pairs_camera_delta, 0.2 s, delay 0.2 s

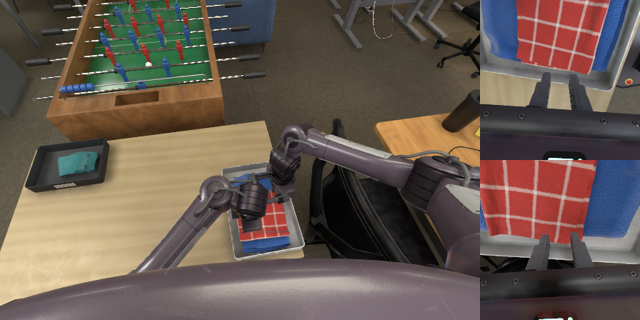R 125 117 792, 2 56 83, -30 -79 54, 29. L 19 166 693, -3 37 93, 17 92 -36, 26. Base. Camera 815, 0 -52 -85

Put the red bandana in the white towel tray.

R: position x=+0 y=+4 z=+48 rotation rx=-3.7 ry=-0.6 rz=-2.5 | L: position x=+0 y=+1 z=-1 | base forward=+0 left=+0 turn_left=+0.0
